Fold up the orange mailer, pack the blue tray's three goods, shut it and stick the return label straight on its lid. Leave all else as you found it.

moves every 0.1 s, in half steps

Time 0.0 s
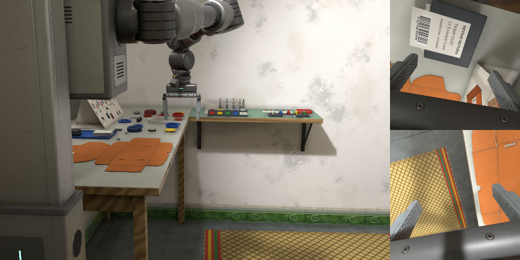C514 R489584636500600500400500507110e525492593 L375584589500600500400500506110e339469610

hold
B495500496
B483500485
B467501472
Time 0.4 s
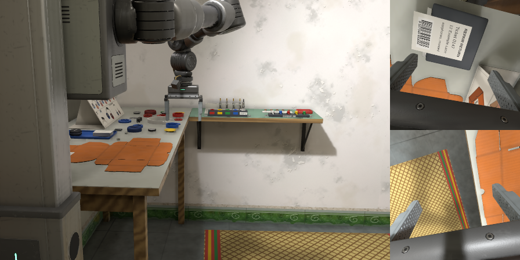C514 R492585630500600499400500509110e526492588 L376585587500600499400500509110e340469608

R504494489 B455502462
L504494484 B450502458
B451502460
B458501466
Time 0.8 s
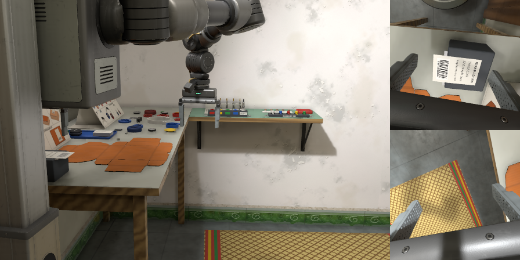C514 R506583594500600501402500522110e534492552 L386583566500600501402500522110e352469596

B472501478
B489500491
R498508514 L498506512 B499500495
R500504508 B502500491
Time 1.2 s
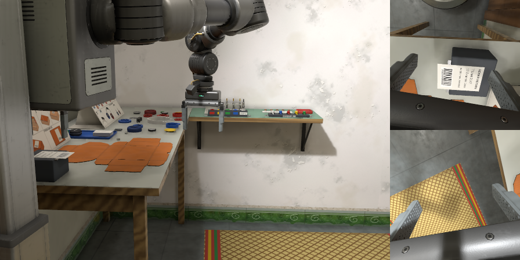C514 R508584588500600500403500525110e536492539 L387584563500600500403500525110e356469591

B501500483
B500500476
L502496494 B499500469
R502500498 B500500463
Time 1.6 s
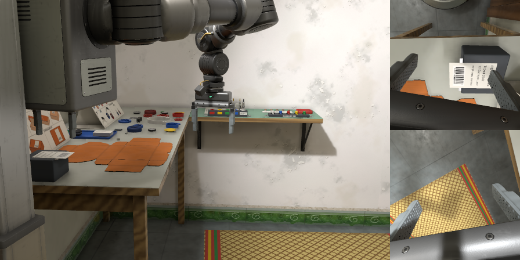C514 R517584579500600500406500533110e540492530 L395584564500600500405500533110e364469594

B500500457
R502502502 L502502504 B500500452
R502500498 L502500500 B500500447
B500500442
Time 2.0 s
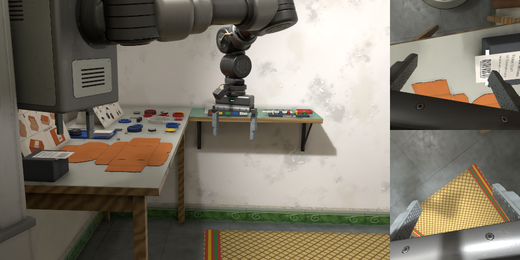C514 R533584561500600500412500547110e548492510 L410584565500600500412500547110e383469599

B500500436
B500500432
R500500500 B500500428
L502500499 B500500425
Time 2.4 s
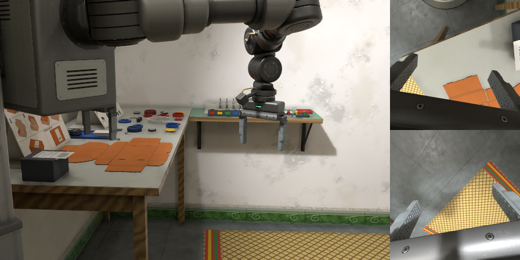C514 R550584531500600500424500564110e553492479 L430584562500600500424500564110e410469600

B500500422
B500500421
R501500497 B500500418
B500500417
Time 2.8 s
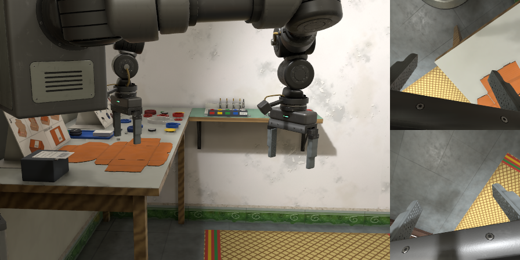C514 R561584493500600500442500581110e552492443 L453584552500600500442500581110e442469595

R499500498 B500500416
B500500417
B500500418
B500500418
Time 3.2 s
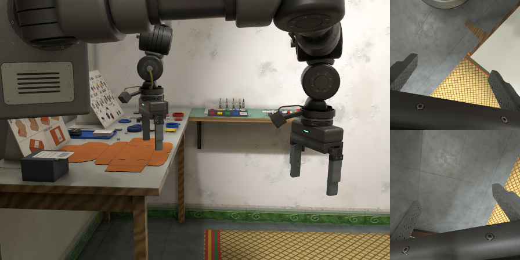C514 R563584458500600500461500592110e540492406 L470584539500600500461500592110e473469581

B500500421
B500500423
B500500426
B500500429
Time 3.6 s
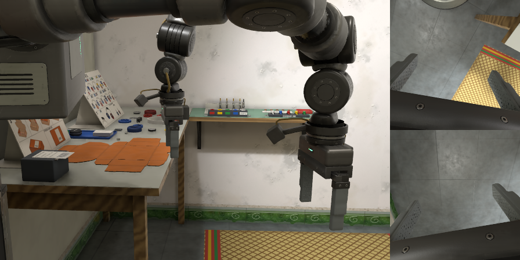C514 R554584416500600500487500599110e522492376 L487584520500600500487500599110e498469562

R499498502 B500500432
B500500437
B500500441
B500500448
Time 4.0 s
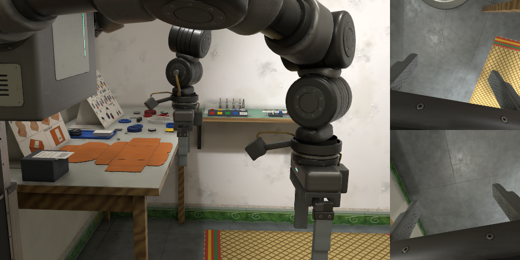C514 R542584389500600500506500600110e501492354 L495584503500600500506500600110e515469541

L500500502 B500500453
B500500458
R502500502 B500500465
B500500471
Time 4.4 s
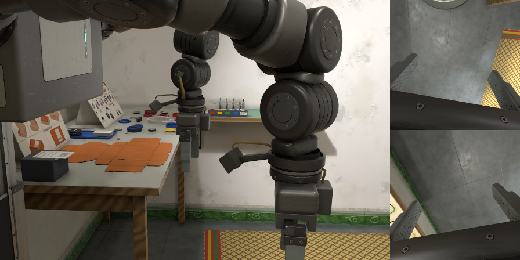C514 R531584373500600500518500598110e486492343 L499584492500600500518500598110e523469527

L500500502 B500500478
R500498502 B500500484
R502498504 L500500504 B500500491
hold
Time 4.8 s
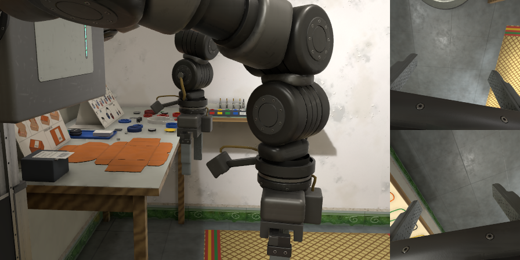C514 R528584368500600500522500598110e479492339 L500584488500600500522500598110e526469520

R500500502
hold
hold
hold
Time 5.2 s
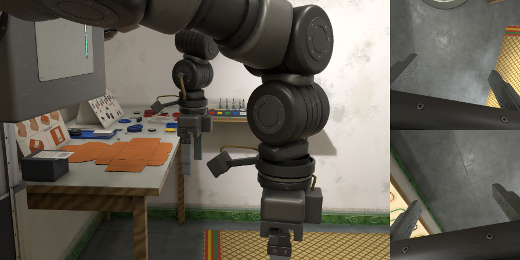C514 R528584368500600500522500598110e479492339 L500584489500600500522500598110e526469521

hold
B502500502
B506500506
B510500510
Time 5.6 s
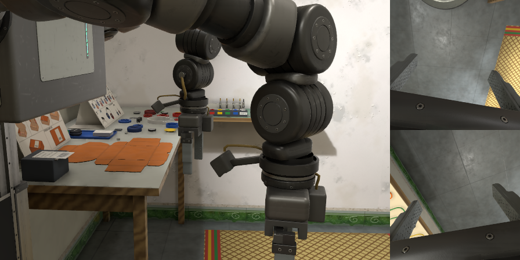C514 R530584369500600500521500598110e481492340 L500584489500600500521500598110e527469521

B513500513
B516500516
B519500519
B522500523
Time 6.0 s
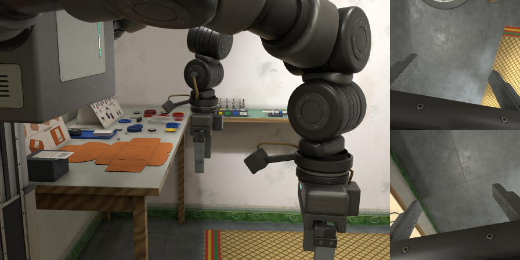C514 R542584374500600500516500599110e494492342 L507584493500600500516500599110e531469526

R502500502 L500500502 B525501526
B529501530
B532501531
B535501534
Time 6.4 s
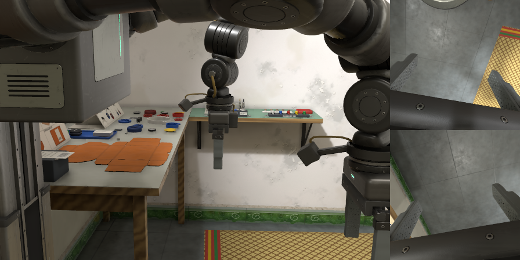C514 R564584386500600500507500600110e517492348 L517584500500600500507500600110e538469534

B537501538
B541502541
B543502543
B546502545
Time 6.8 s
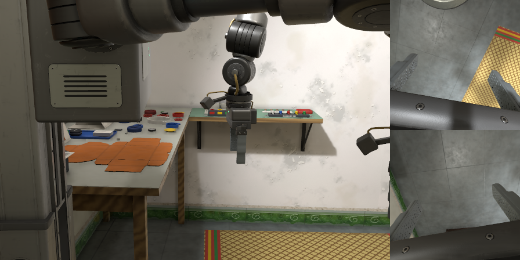C514 R587584401500600500495500600110e549492360 L528584509500600500495500600110e546469548

R501500503 B549502548
B551503551
B553503553
B556503555
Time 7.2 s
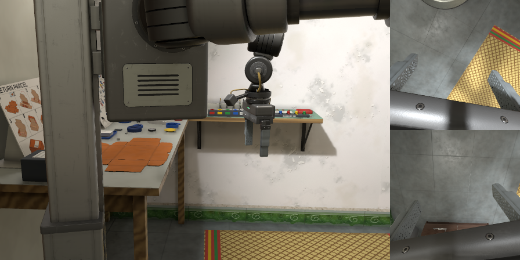C514 R618584428500600500480500598110e587492382 L543584525500600500480500598110e554469566

B558503556
L499500502 B560504560
R501500503 B562504562
B563504562
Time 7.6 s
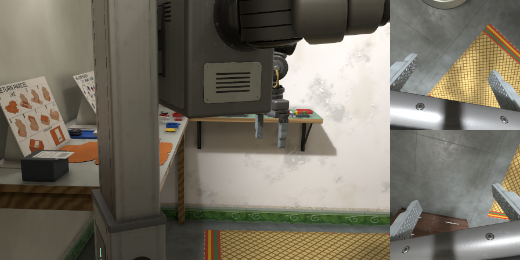C514 R652584470500600500460500592110e626492413 L557584549500600500460500592110e559469588

B565504563
B566504566
B568505567
B569505569
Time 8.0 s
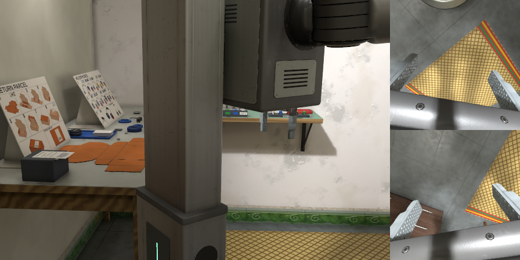C514 R676584517500600500442500581110e661492456 L567584575500600500441500581110e561469614

B570505569
B572505570
B572505570
B572505571
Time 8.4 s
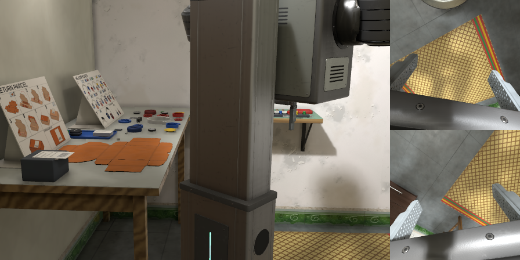C514 R690584572500600500425500566110e689492509 L571584605500600500425500566110e556469641

B573506573
B574506574
B573506571
B574506572
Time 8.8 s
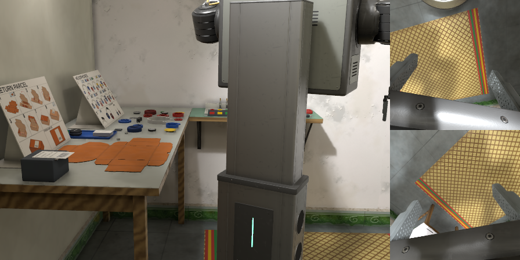C514 R691584632500600500412500547110e705492570 L567584636500600500412500547110e545469667

B573505570
B574505570
B573505571
B572505571
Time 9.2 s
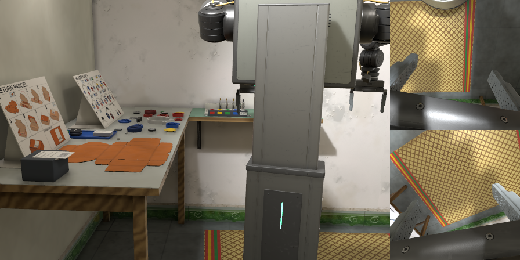C514 R681584682499600500404499528110e706492632 L560584661500600500404500528110e528469690

B572505568
B571505568
B570505569
B568505566
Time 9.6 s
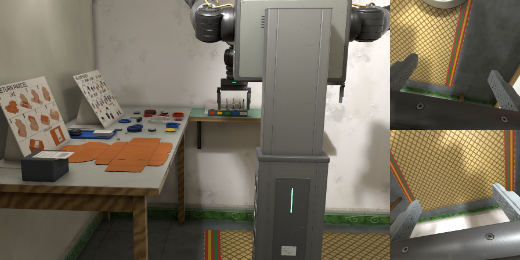C514 R652583740501600500400501504110e693492692 L539584690501600500400501504110e506470709

B567505564
B565504561
B564504560
B562504558
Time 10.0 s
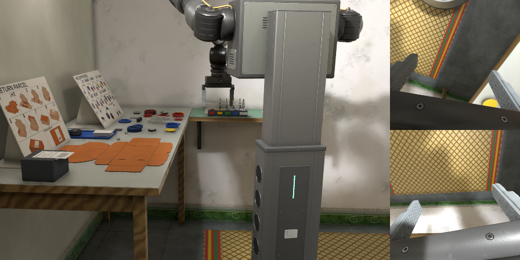C514 R624584781499600500401499483110e670493743 L523584709499600500401499483110e485469721

B562504557
B559503554
B556503552
B553503550
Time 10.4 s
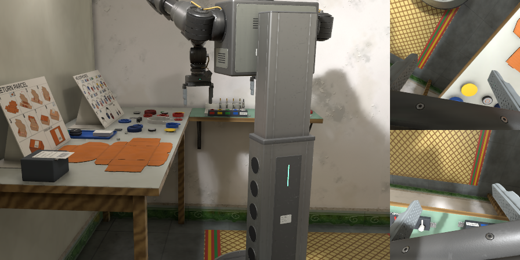C514 R588584813500600500406500466110e641492783 L502584724500600500406500466110e463470728

B552503549
B550502546
R499498494 B547502543
B544502541
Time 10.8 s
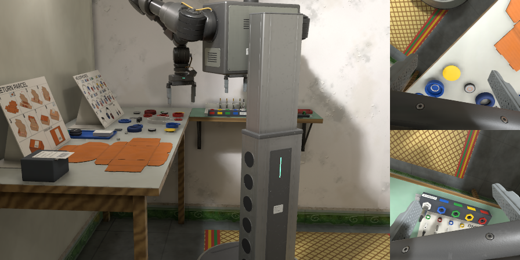C514 R554584833500600500412500452110e612492813 L483584732500600500412500452110e444469731

B542502539
B539501535
B537501532
B533501531
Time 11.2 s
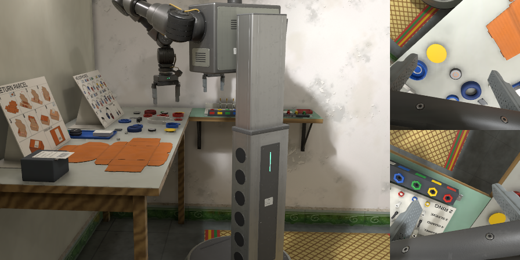C514 R525584846501600500419501442110e587492834 L466585738501600500419501442110e430469732

B529501529
B527500524
B524500520
B521500519
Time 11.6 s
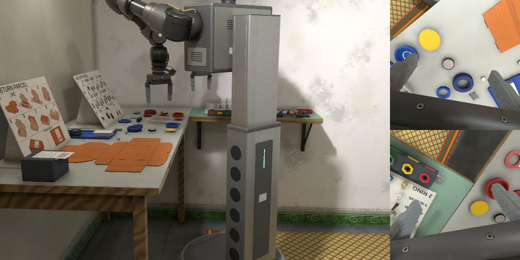C514 R508584853500600500423500436110e568492846 L458584740500600500423500436110e420469732

B518500518
R503500498 L503502500 B515500514
B511500511
B508500509
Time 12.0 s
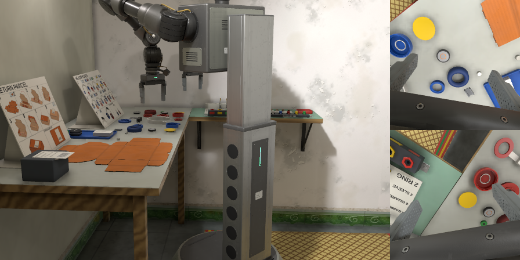C514 R498584855500600500426500433110e557492852 L452584741500600500426500433110e414469732

B504500506
B501500505
B500500508
L503500498 B500500516
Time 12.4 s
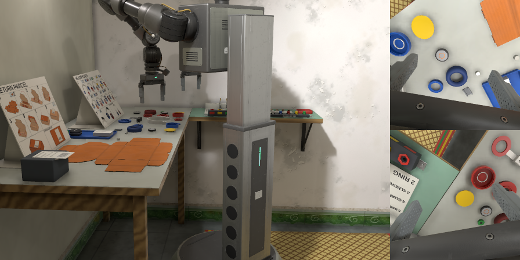C514 R495584855500600500427500432110e555492853 L451584740500600500427500432110e413469731

B500500525
B500500532
R500502500 B500500539
B500500547
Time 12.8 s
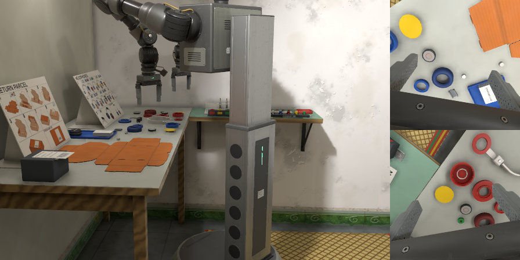C514 R479584850500600500435500424110e541492854 L447584730500600500435500424110e411469719

R501500497 L504500498 B500500554
R501500497 B500500560
B499500566
B499500572
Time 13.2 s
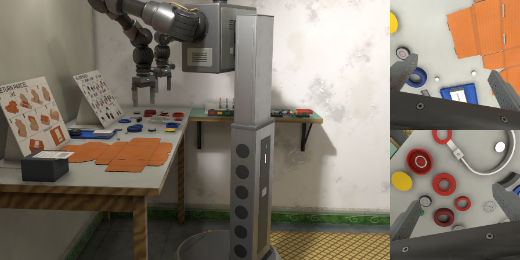C514 R452584835500600500450500413110e513492851 L444584712500600500450500413110e410469696

L504500499 B499500575
B500500576
B500500579
R499498492 B500500581
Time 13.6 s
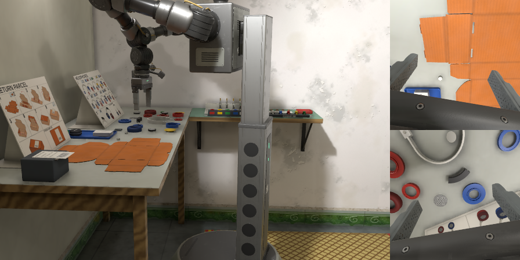C514 R424585812500600499472499404110e479492840 L445584690500600499472499404110e416469663

L499504488 B500500582
B500500581
B500500579
B499500577
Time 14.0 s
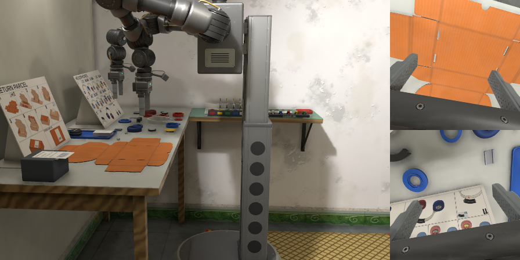C514 R401584778500600500497500400110e447492819 L452584665500600500497500400110e430469633

B499500573
B500500569
B500500565
B500500558
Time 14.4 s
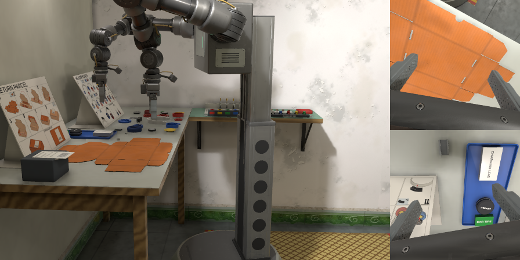C514 R388584747500600500517500402110e424492797 L461584648500600500517500402110e447469611

B500500551
R504500506 B500500544
B499500537
R502500504 B499500529
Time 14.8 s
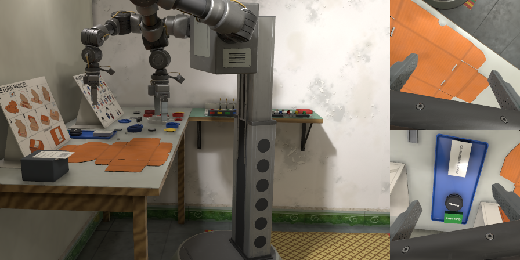C514 R384584728500600500530500405110e413492780 L470584638500600500530500405110e461469598

L502502501 B500500521
B500500513
R502502504 L499500504
hold
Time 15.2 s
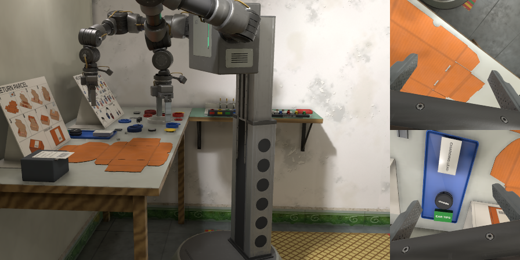C514 R384584723500600500533500406110e410492774 L472584636500600500533500406110e466469595

hold
hold
hold
hold
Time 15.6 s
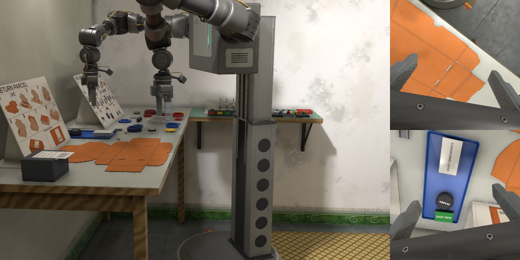C514 R384584723500600500533500406110e410492775 L471584636500600500533500406110e466469596

B494500500
B481500500
B467500501
B463500504
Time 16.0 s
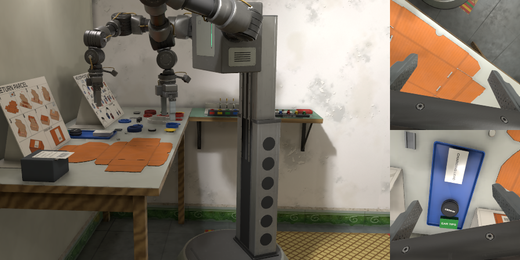C514 R391586729501600499532499405110e417492777 L478584642501600499533499405110e473469597

B471500503
hold
hold
hold
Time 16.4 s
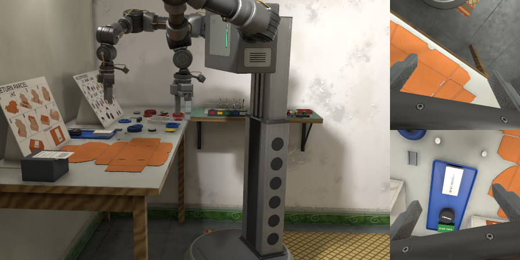C514 R400582726499600500534501406110e424492777 L488584639499600501534501406110e482469599

hold
hold
hold
hold
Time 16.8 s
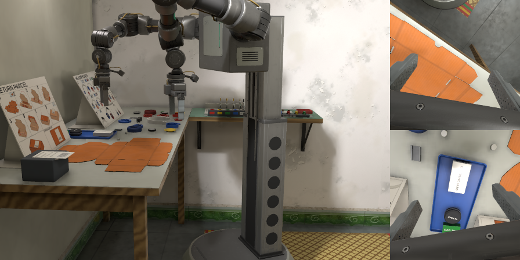C514 R396585731501600499533499405110e423492778 L484583644501600499533499406110e480469599

hold
hold
hold
hold
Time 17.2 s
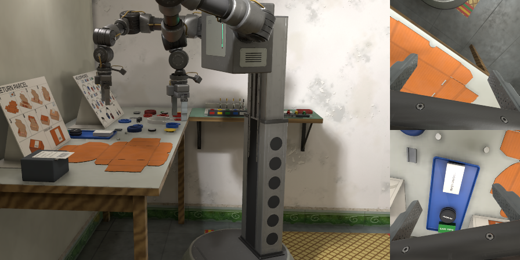C514 R398584727500600500533500406110e423492777 L486584641500600500533500406110e481470598

R513510492500466500466 L470504492498466499466e507526471
R531512465501432503500 L444510465499432502500e520558434
R540512445501414503500 L433516445501414503500e520562441
R539512445501414503500 L432518443500412500500
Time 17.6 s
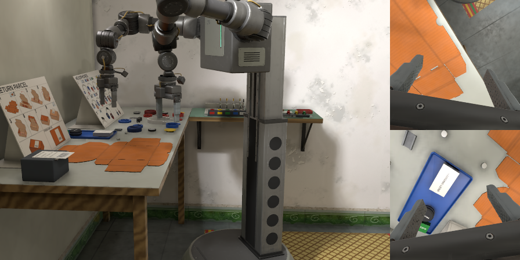C514 R403586721499600500571501430087e423491774 L474586635500600500571499430088e485478587

R536516457502414501500 L429514455500414500500
R532520466500414500500 L424512466497414501500
R530524467500414500500e498500470 L422514469497414501500
R530524460499414502500e499500473 L424516463499414502500
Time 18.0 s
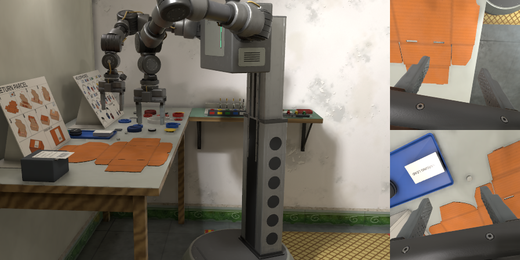C514 R408591715499600499598501483076e423491766 L458588628502600499599498483076e486483584

R531522453501414503500e500504468 L426520460499414502500
R533524455501414503500e501508467 L426522463499414502500
R528530458499414502500e502512465 L426526474500414500500
R523532462499414502500e501510469 L425530483500416500500
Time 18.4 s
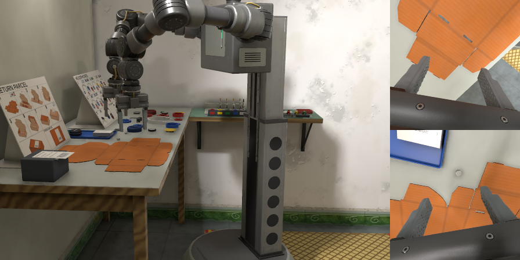C514 R414596705498600498591503542076e423492757 L443593621503600500590498543076e484489586

R520532463499414502500e502512468 L422534494500414500500
R520532463499414502500e505514465 L423540499499414502500
R524534461500414500500 L427544504501414503500
R524534461499412502500e503528473 L430544508501414503500
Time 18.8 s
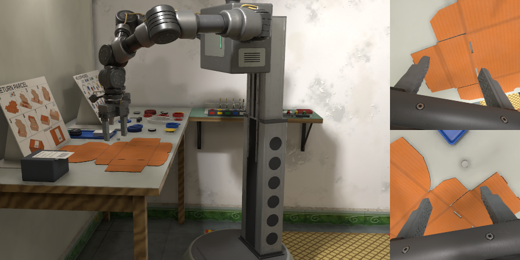C514 R418603698499600497551503586076e424494748 L427601621502600502550498587076e477500595

R521534461499412502500e502532475 L432546512501414503500
R519532465499420502500e504532476 L437544515499420502500
R513522477499448502500e501524488 L462528510499450502500
L485510504499480502500
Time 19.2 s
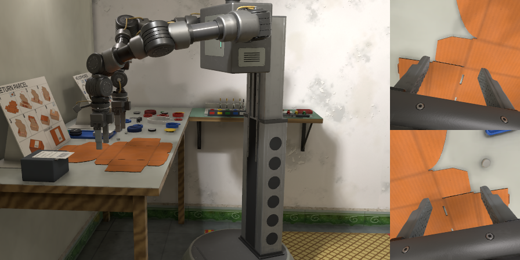C514 R420608692500600496508504600076e425499742 L416607623501600502508498600076e472511609

hold
L508500498
hold
hold
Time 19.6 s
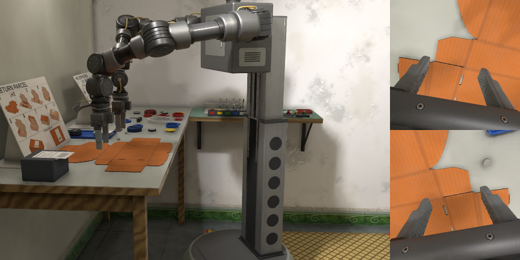C514 R421608692500600495507505600076e425499742 L416607623501600502506498600076e472511609

L503502499
hold
R506502499
hold
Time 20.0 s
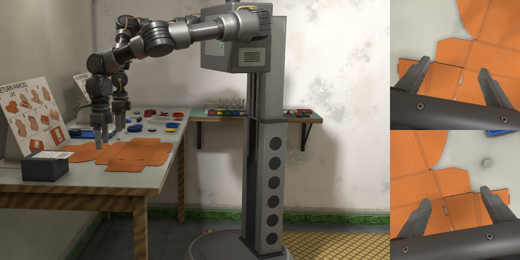C514 R421608692500600495507505600076e425499742 L416607623501600502507498600076e472511610

hold
R502500497
hold
hold
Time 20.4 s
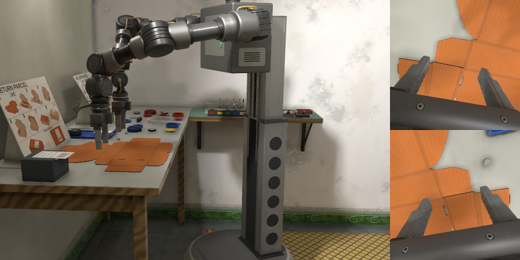C514 R421608692500600495507505600076e425499742 L416608623501600502507498600076e472511609

R504526498 L509528497
R508552496503500499500 L512554493502500501500
R508570496 L512572493
R504564493503498499500e507566500 L510566492503500499500
